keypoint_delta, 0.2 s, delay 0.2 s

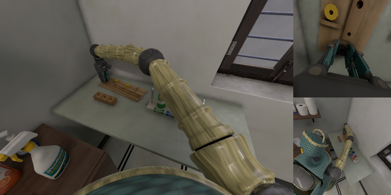R -338 538 781, 0 100 0, -53 0 -85, 29. Base. Head -13 44. Camera 1464, 0 69 72, 100 0 0

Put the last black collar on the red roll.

R505477497497500497503500504
